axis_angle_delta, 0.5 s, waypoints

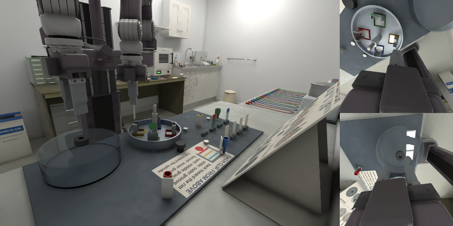R 384 -272 1001, 0 0 -100, -99 -10 0, 43. L 332 -72 970, 1 0 -100, -72 -70 0, 0. Base. Camera 815 -388 1129, -65 68 -34, 71 70 3

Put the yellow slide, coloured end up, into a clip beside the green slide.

right position: 0.0 0.0 0.0
left position: 0.0 0.0 -1.8; rotation: 0.17 0.89 0.42 0.1
base: 0.0 0.0 0.0
